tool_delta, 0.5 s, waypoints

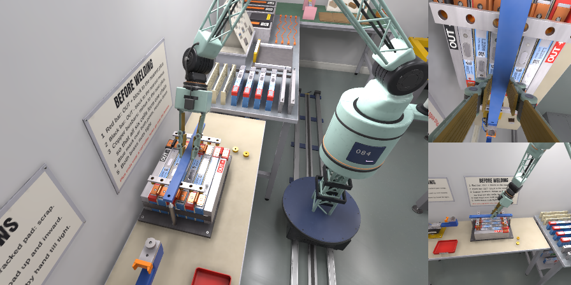R -99 707 670, -12 84 -53, 97 -1 -24, 31. Camera 904, 0 70 72, 100 0 0

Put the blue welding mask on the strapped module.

R509500513501498500469
